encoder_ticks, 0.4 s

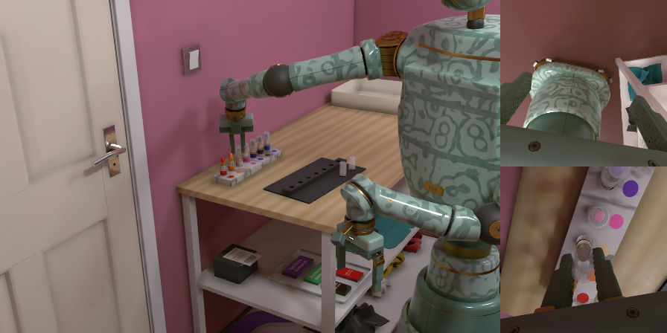R joints 81 34 112 62 -68 -77 48, 255 -736 88, -8 -11 -99, -83 56 1, 21. L joints 26 -5 -44 88 62 -135 97, 385 -4 17, 0 0 -100, 0 -100 0, 110. Torso joints 374. Base. Camera 1239 897 801, -49 -78 -38, -84 55 -4
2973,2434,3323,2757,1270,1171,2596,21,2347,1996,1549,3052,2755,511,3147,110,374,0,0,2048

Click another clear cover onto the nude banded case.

2970,2470,3343,2714,1268,1148,2609,0,2347,1996,1549,3052,2755,511,3148,110,374,0,0,2048
